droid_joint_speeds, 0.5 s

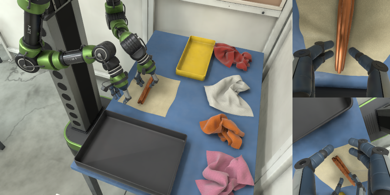R joints -12 -32 140 -22 -75 -146, 313 -211 91, -1 0 -100, -93 38 1, 30, tips 0 -24 145, 12 23 147, -12 23 147. L joints -51 -4 112 -31 -81 -130, 372 -48 48, 1 0 -100, 100 2 1, 30, tips 0 24 145, 12 -23 146, -12 -23 146. Torso joints 638. Base. Camera 672 -813 892, -24 61 -75, 93 37 0

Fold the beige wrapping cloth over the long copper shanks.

[-0.29, -0.04, -0.08, 0.00, 0.14, 0.01, 0.76, 0.000, 0.000, 0.000, 0.000, 0.000, 0.000, 0.000, 0.000, 0.000, -0.01, -0.24, 0.25, 0.00, -0.01, -0.01, 0.77, 0.000, 0.000, 0.000, 0.000, 0.000, 0.000, 0.000, 0.000, 0.000, 0.000, 0.000, 0.000, 0.000]
